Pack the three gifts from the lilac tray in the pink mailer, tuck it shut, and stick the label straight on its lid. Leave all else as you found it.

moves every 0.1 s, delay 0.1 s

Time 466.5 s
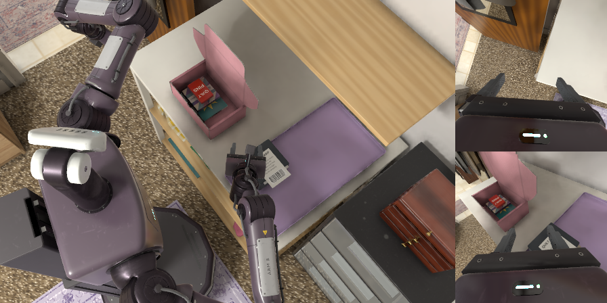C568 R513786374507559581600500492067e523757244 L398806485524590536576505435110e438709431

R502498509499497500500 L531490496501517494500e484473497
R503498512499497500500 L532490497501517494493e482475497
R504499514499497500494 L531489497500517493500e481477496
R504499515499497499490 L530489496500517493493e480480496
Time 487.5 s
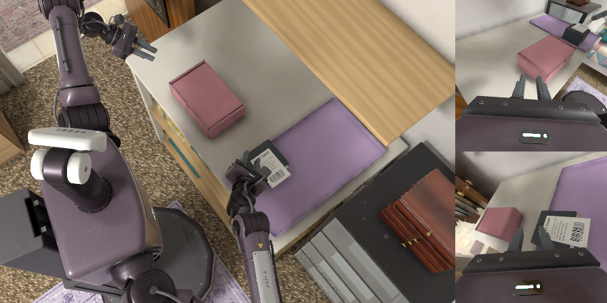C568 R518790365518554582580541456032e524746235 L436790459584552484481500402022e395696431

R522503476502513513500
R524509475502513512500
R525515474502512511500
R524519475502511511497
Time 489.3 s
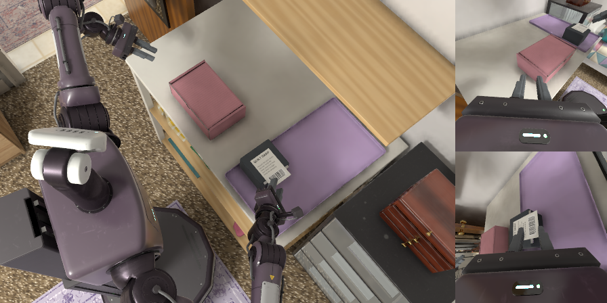C568 R536798347526557578546564438029e515744218 L436791459584552484481500402022e395696431

R499501499 L499500499
hold
R499502500
R502506502
R505510505
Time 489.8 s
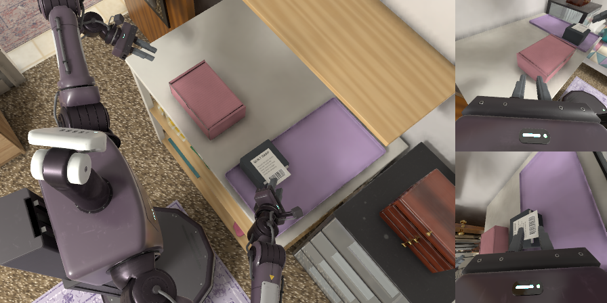C568 R536799347526557578546564438029e515744218 L436790459584552484481500402022e395696431

R507512507
R508513508
R506513508500499500500
R505511508
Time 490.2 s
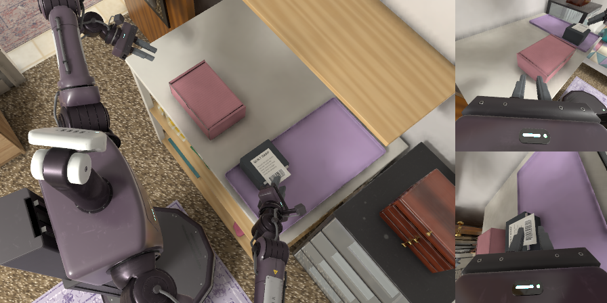C568 R540804351526557578546564438029e517747222 L436791459584552484481500402022e395696431

R501507507
R497503506e504499507
R496500505
R496498505
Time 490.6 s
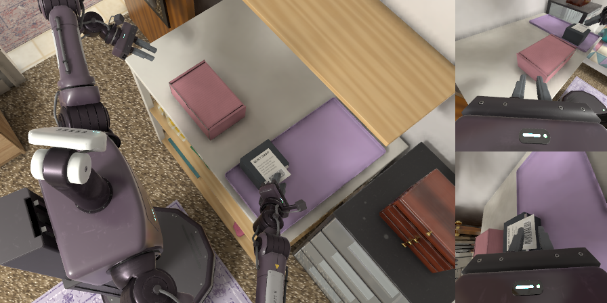C568 R540806354525557578546564439029e519749225 L436790459584552484481500402022e395696431

R496495503
R497492502
R497491501
R497493502
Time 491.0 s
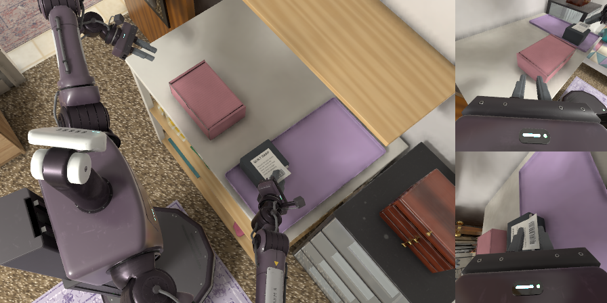C568 R539803356526557578546564439029e520748226 L436790459584552484481500402022e395696431

R498496501
hold
hold
R500501499500500500471
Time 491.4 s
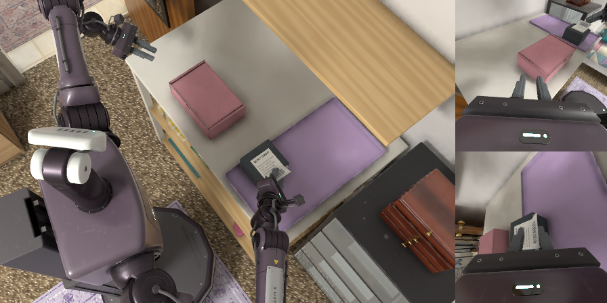C568 R538802356525557578546564439029e520748227 L436791459584552484481500402022e395696431

hold
hold
hold
hold
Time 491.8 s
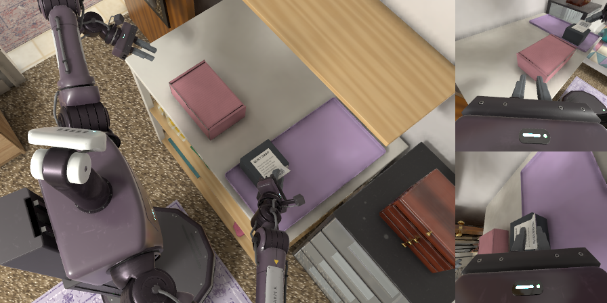C568 R538802356525557578546564439014e520748227 L436791459584552484481500402022e395696431

hold
hold
hold
R499493500
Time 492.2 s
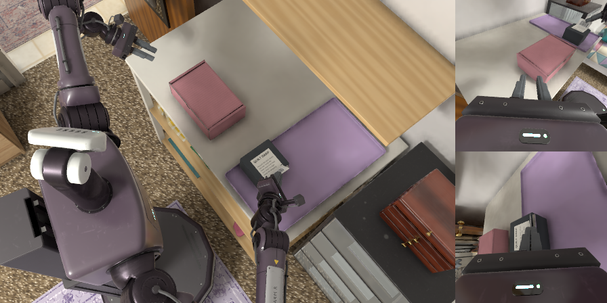C568 R538802356525557578546564438000e520748227 L436790459584552484481500402022e395696431

R498486502
R496483503
R496483504
R496481505
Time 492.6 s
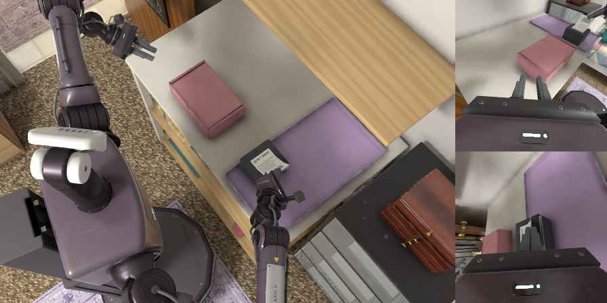C568 R537796357525557578546564438000e521746227 L436791459584552484481500402022e395696431

R494479506
R494476506
R493474508
R486477516e511491520
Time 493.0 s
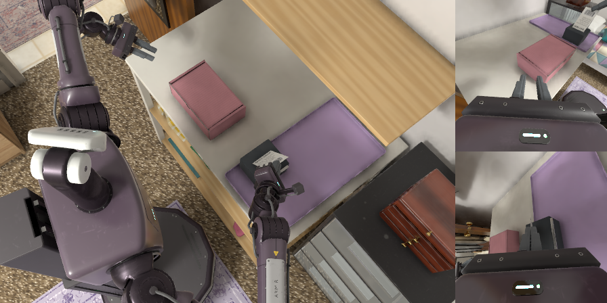C568 R535785360525557578546564439000e523743229 L436791459584552484481500402022e395696431

R479484525e514494530
R474492532e514501538
R471498536501500501500e511504544
R469500537
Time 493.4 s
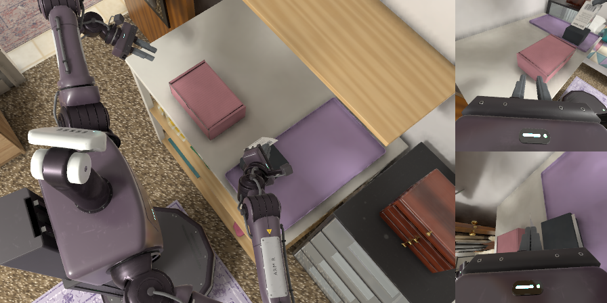C568 R526779373525557578546564439000e528742241 L436791459584552484481500402022e395696431

R469501537
R469501537
R469501537
R469501537501500500500
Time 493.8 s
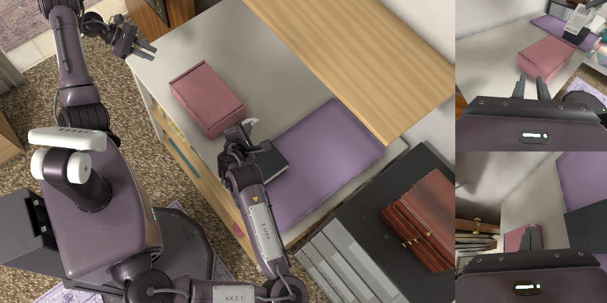C568 R512779390525557579546565439000e530745263 L436791459584552484481500402022e395696431

R469501537
R469500537501499501500
R469500537
R469500536e483497544
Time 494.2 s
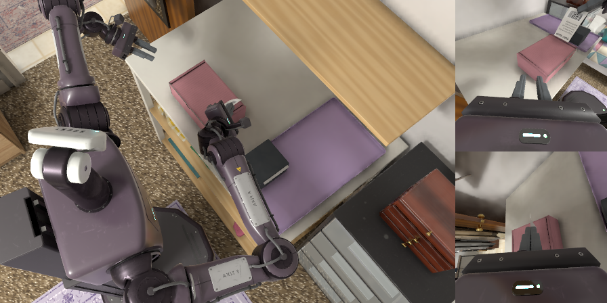C568 R499780407524556579545566440000e526747284 L436791459584552484481500402022e395696431

R469500536501500500500
R470500536
R472501533
R478500525
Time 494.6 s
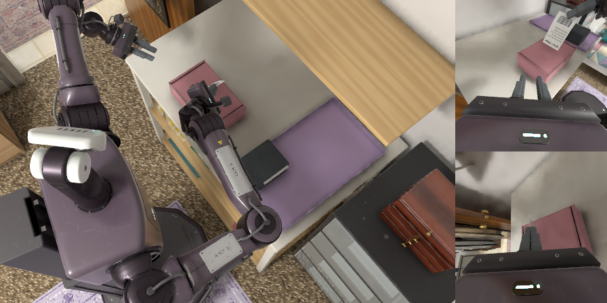C568 R486780423524556580545566440000e517746302 L436791459584552484481500402022e395696431

R485500516
R493500507
hold
hold
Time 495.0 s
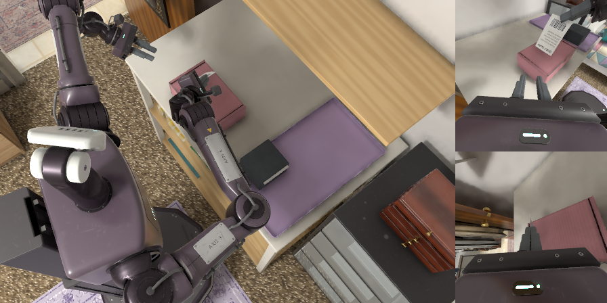C568 R480780430524556580545566440000e511746311 L436791459584552484481500402022e395696431

hold
R499501499501500500500
hold
R500500499
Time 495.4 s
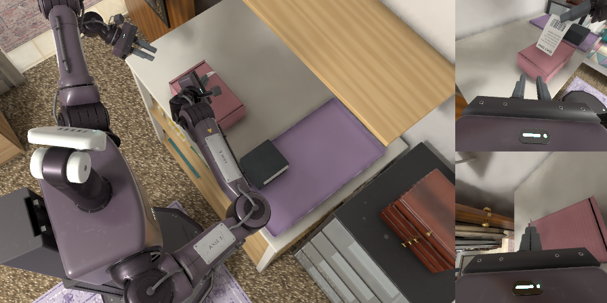C568 R480780430524555580545567441000e511746311 L436791459584552484481500402022e395696431

hold
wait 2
R499508498 L508500495500500501497
R500516498 L518500490500499502492
R502518496 L529500485501499504500
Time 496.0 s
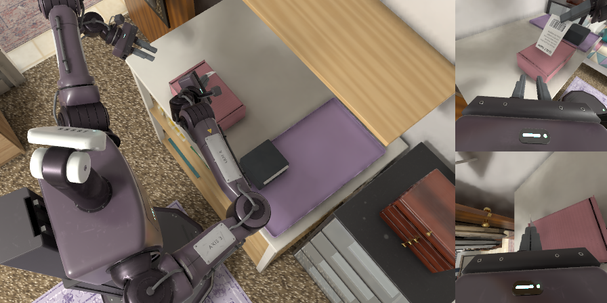C568 R480781430524555580545567441000e511746310 L437791459584552484481500402022e396695431

R504517494500499500500 L537500482501498505500
R506515491 L541500480501498505500
R507515489 L541500480501498505494
R506515489 L541499480501498506500
